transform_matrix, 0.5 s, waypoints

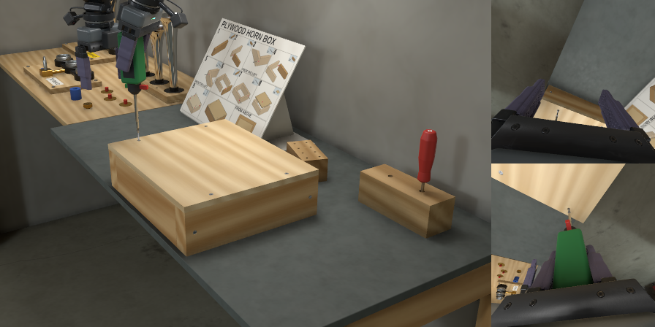R 289 62 280, -20 28 -94, -82 -57 1, 46. L 291 194 212, 0 0 -100, 98 18 0, 94. Base. Camera -329 -1126 612, 57 72 -40, 79 -62 0
right matrix: 0.530 -0.825 -0.197 0.289 -0.778 -0.565 0.275 0.062 -0.338 0.008 -0.941 0.280; gripper: 0.046
left matrix: -0.184 0.983 0.001 0.291 0.983 0.184 -0.005 0.194 -0.005 0.000 -1.000 0.212; gripper: 0.094
base: 0.000 0.000 0.000

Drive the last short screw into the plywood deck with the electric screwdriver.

right matrix: 0.529 -0.825 -0.196 0.290 -0.779 -0.564 0.274 0.060 -0.337 0.008 -0.941 0.273; gripper: 0.036
